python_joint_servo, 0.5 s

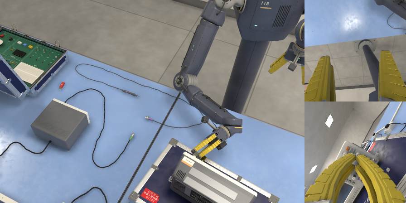R joints 33 24 -40 90 93 100 -63, 733 -380 245, 68 -73 10, -21 -32 -92, 0. L joints 109 19 -91 114 -105 106 -144, 447 3 413, 0 0 -100, -43 -90 0, 110. Camera 1365 -561 1388, -62 0 -79, -2 100 1
right.servo_j([0.576, 0.413, -0.702, 1.565, 1.623, 1.745, -1.106])
right.gripper.move(0.000)
left.servo_j([1.907, 0.325, -1.585, 1.994, -1.827, 1.848, -2.516])
left.gripper.move(0.110)

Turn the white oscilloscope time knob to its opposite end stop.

right.servo_j([0.591, 0.418, -0.704, 1.538, 1.645, 1.721, -1.084])
